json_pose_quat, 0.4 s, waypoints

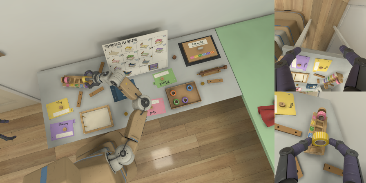R 572 -247 122, 49 60 -63, 87 -39 30, 36, tips 0 -26 146, 0 27 146. L 485 294 127, 3 -23 -97, 100 10 1, 94, tips 0 56 146, 0 -55 147. Base. Camera 95 -374 1264, 21 -12 -97, -46 -89 1
{"right": {"position": [0.572, -0.247, 0.122], "rotation": [0.105, -0.723, -0.541, -0.417], "gripper": 0.036, "thumb": [0.000, -0.026, 0.146], "index": [0.000, 0.027, 0.146]}, "left": {"position": [0.485, 0.294, 0.127], "rotation": [0.087, 0.667, 0.736, -0.074], "gripper": 0.094, "thumb": [0.000, 0.056, 0.146], "index": [0.000, -0.055, 0.147]}, "base": [0.000, 0.000, 0.000]}

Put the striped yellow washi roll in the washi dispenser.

{"right": {"position": [0.623, -0.176, 0.106], "rotation": [0.181, -0.738, -0.478, -0.440], "gripper": 0.021, "thumb": [0.000, -0.013, 0.142], "index": [0.000, 0.007, 0.140]}, "left": {"position": [0.486, 0.294, 0.127], "rotation": [0.087, 0.667, 0.736, -0.075], "index": [0.000, -0.056, 0.146]}}
